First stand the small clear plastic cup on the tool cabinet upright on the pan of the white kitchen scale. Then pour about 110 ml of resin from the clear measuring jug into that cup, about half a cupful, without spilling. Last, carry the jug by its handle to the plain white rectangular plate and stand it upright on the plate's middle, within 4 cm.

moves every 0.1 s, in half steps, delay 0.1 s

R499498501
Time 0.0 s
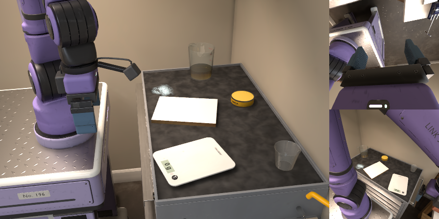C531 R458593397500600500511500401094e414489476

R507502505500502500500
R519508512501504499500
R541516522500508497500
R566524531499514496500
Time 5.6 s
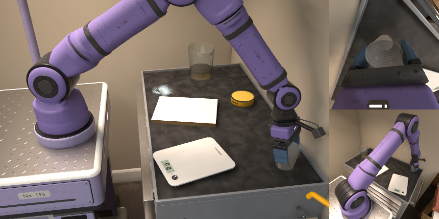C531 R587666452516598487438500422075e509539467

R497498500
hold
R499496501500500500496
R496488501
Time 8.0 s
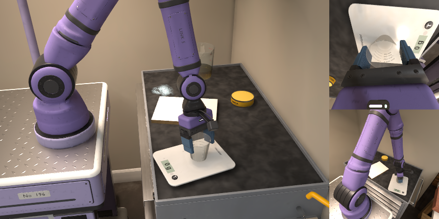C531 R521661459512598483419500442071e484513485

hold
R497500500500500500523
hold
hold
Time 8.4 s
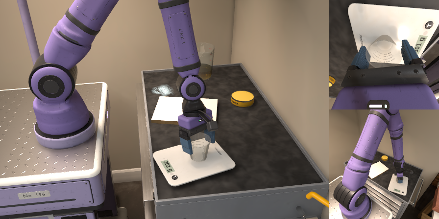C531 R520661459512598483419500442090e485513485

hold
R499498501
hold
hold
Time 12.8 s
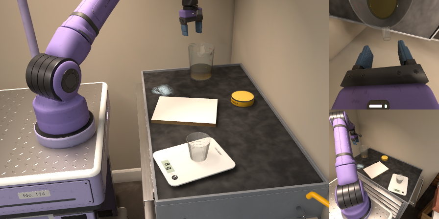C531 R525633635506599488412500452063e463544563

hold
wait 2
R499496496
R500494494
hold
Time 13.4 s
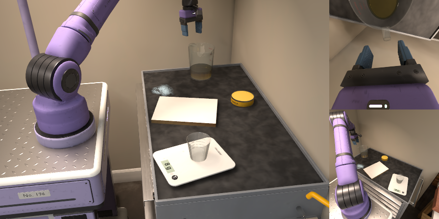C531 R525633635507599488412500452063e463544563

hold
R497498497
hold
R497502497
R496514496
R496532493500500500497
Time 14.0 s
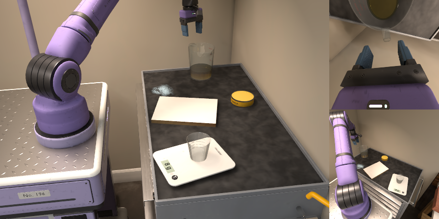C531 R525633635507599488412500452063e463544563

R496554487
R498566486500500500497
R499566487
R499558490
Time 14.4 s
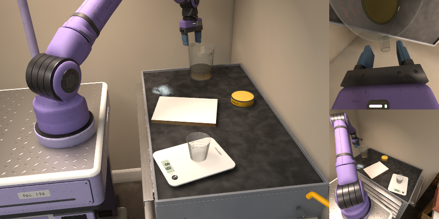C531 R525644633506599487412500452057e464547565

R499542493
R499530493500500500497
R500516494
R500506497
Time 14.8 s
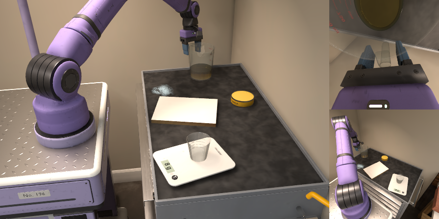C531 R525655631506599487412499452054e466551567

hold
hold
R497496500501500499460
R499498499501500499460
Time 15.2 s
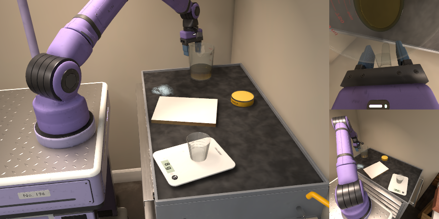C531 R525656631506599488412500452044e466552567

R497498497500500500467
hold
R499498499
hold
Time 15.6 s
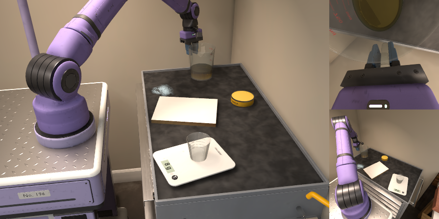C531 R525656631507599488412500452022e466552567

hold
R499492496
R497486494e505490490
R496474484
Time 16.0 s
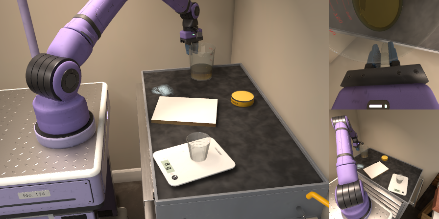C531 R525655631506599488412500452022e466551567

R493464471499502499500
R490452450497504497500
R488448433497504497500
R488450419500506500500
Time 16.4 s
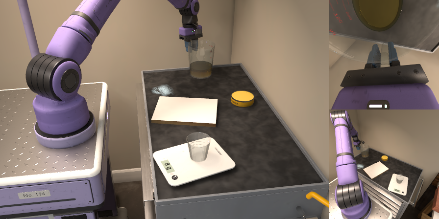C531 R524648623506599489411500454022e465543562

R489454407503508503500
R489456399507508505500
R488458397511508506500
R491462398514508506500
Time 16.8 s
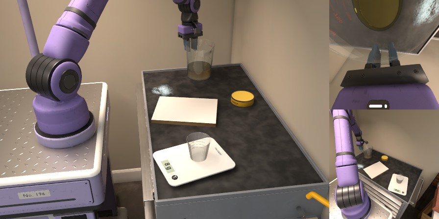C531 R522640606503600493409500458022e463527548

R492464396517508506500
R491466395517508506500
R491468395514508506500
R489472393514508506500
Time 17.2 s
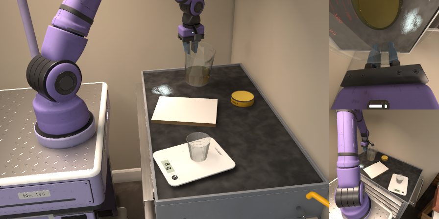C531 R520633581497600509407501464022e463513528

R491476395517506506500
R491476392517508506500
R491478395515508505500
R489480396515508505500
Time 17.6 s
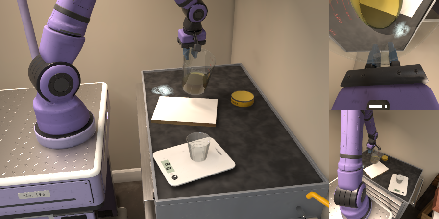C531 R518628558493597523405500470022e462504509

R488482395517506506500
R489484393518506505500e491482422
R489486393517508504500
R488486392517508504500
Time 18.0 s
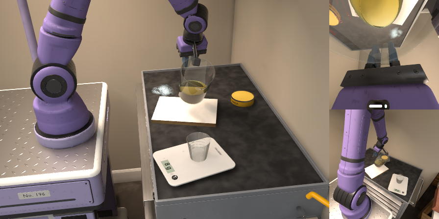C531 R517626535491592538403500475022e460499491

R488490395517506504500
R488494395514506503500
R488496400514504503500
R489498410511504503500
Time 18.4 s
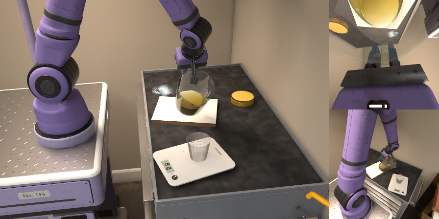C531 R515624515490587549402500480022e457497478

R492502426507502502500
R494502449503500500500
R494502470
R496500487500500500500
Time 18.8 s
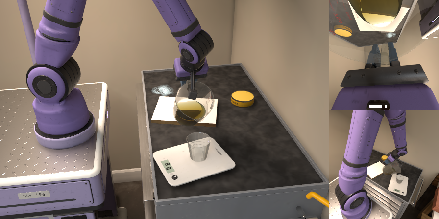C531 R513625498490583555402500481022e458498472

hold
hold
R497494500
hold
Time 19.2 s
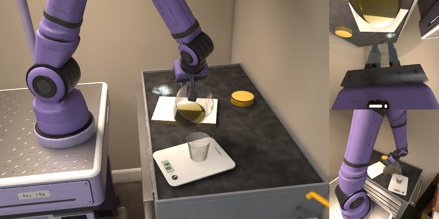C531 R513626497490583556402500481022e459498471

hold
hold
R497498503
hold
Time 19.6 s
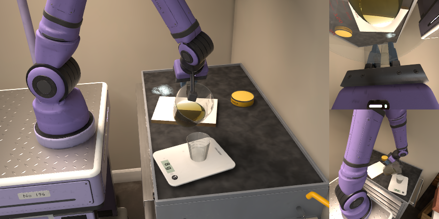C531 R513626497490583556402500481022e458498471

hold
hold
R499498499503500500500
R499500496507500502500
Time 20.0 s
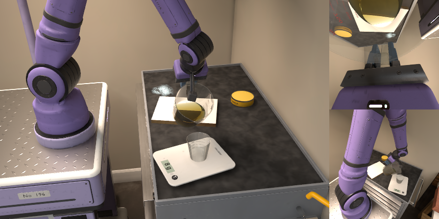C531 R513626497490582556402500481022e459498471

R499500490513500502500
R499498487517500504500
R501492486520500504500
R502484485522500504500
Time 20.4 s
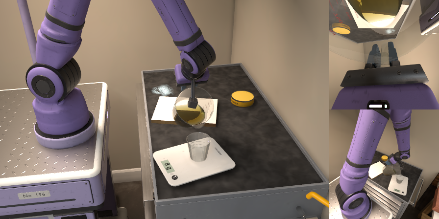C531 R513626495487575565402500481022e462500467

R502480482522500504500
R501478480520500504500
R499480484517500504500
R501484486515500502500
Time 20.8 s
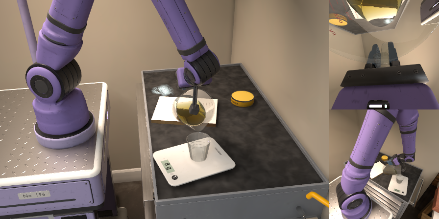C531 R514623491485563576402500481022e466502462

R501486489514500501500
R501486489511500501500
R499486490510500502500
R499486490511500503500
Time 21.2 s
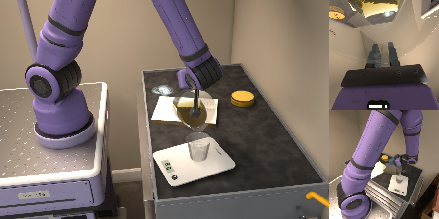C531 R514620489485555582402501481022e467504458

R499486490511500503500
R501486489510500502500
R501484489511500501500
R501486489511500501500
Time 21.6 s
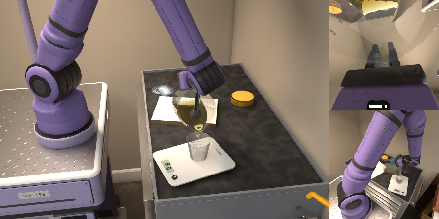C531 R515618486484547587402500481022e469505456

R499490493507500502500
R499492496504500502500
R499494499503500500500
R497496500
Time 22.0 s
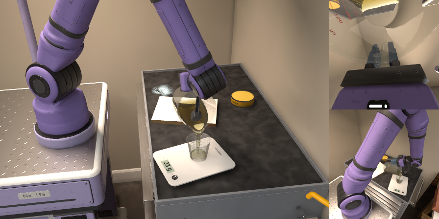C531 R515617485483543589402500481022e470506454

hold
hold
hold
hold
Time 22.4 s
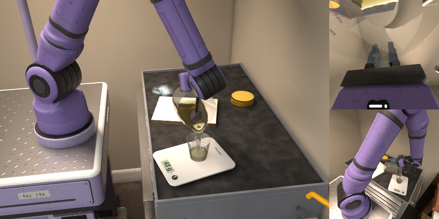C531 R515617485483543589402500481022e470506454

hold
hold
hold
hold
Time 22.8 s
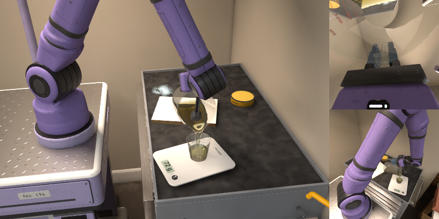C531 R515617485483543589402500481022e470506454

hold
hold
hold
hold
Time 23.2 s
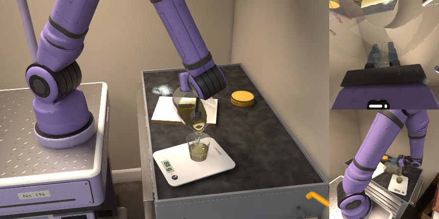C531 R515617485483543589402500481022e470506454

hold
hold
hold
hold
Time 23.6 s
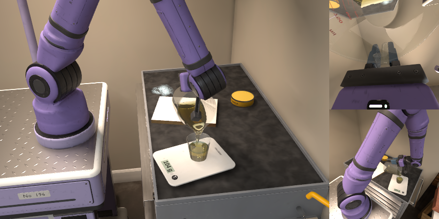C531 R515617485483543589402500481022e470506454

hold
hold
hold
R497498503
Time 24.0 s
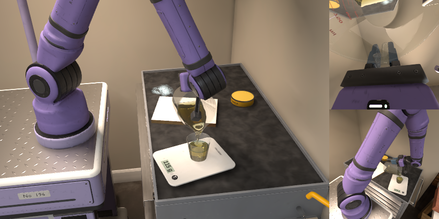C531 R515617485483543589402500481022e470506454

R497504508493500498500
R495512518485500498500
R493520528475500496500
R491526532469500493500
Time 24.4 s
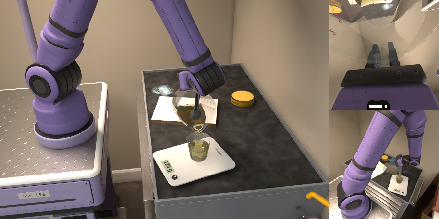C531 R515618487484548586402500481022e469505456

R491526532466500493500
R492526529465500494500
R493524525464500493500
R493520525464500493500
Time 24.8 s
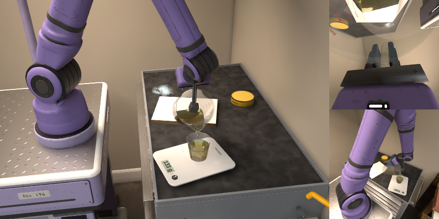C531 R513626494487571569402500481022e465502464

R493516522465500494500
R495514521465500494500
R494504532466500493500
R492492551466498493500
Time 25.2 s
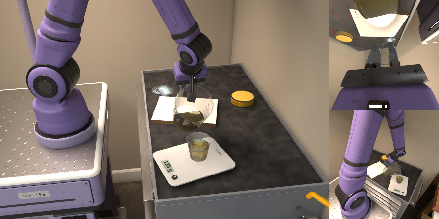C531 R512630499491588547402499481022e460499473

R489488575466492493500
R487490593468486491500
R487498598469482490500
R484508596469482490500
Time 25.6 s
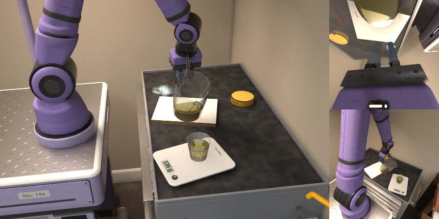C531 R511629516494597523403500474022e454496485

R484518590471482492500
R485524587472482490500
R483536583472482487500
R482546581474480486500
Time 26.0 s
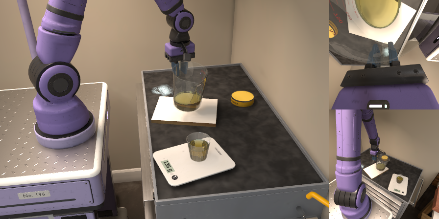C531 R508634535499600501408500461022e454499501

R484554569479482489500
R488556552486486494500e519540577
R491550532493492498500
R496540517497496497500
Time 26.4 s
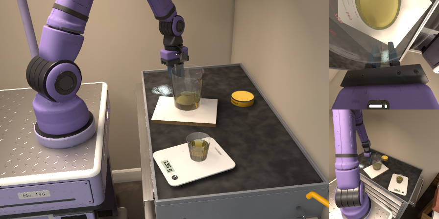C531 R505645548506599489413500450022e457506521

R497524506
R497512500
R499504499
hold
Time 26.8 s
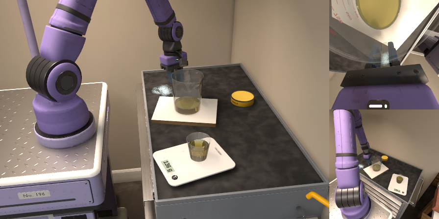C531 R504651551508599488414500449022e459510527

hold
hold
hold
hold
